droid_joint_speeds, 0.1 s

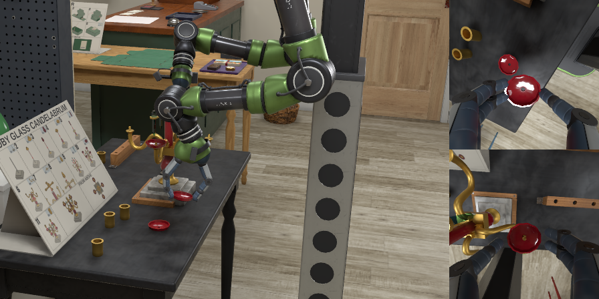R joints -7 -17 118 41 -98 95, 340 -118 951, 2 1 -100, 15 -99 -1, 65, tips 0 -42 146, 12 40 146, -12 40 147. L joints -3 -28 108 9 -109 23, 239 211 844, 16 10 -98, -94 -30 -18, 47, tips 0 32 145, 12 -32 147, -12 -32 146. Torso joints 777. Base. Camera -165 1730 1491, 19 -93 -32, -98 -21 3

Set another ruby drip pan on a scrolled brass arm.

[0.16, 0.04, 0.27, -0.10, -0.33, 0.38, 0.48, 0.000, 0.000, 0.000, 0.000, 0.000, 0.000, 0.000, 0.000, 0.000, -0.78, -0.03, 0.39, 0.66, 0.02, 1.35, 0.74, 0.000, 0.000, 0.000, 0.000, 0.000, 0.000, 0.000, 0.000, 0.000, 0.000, 0.000, 0.000, 0.00]
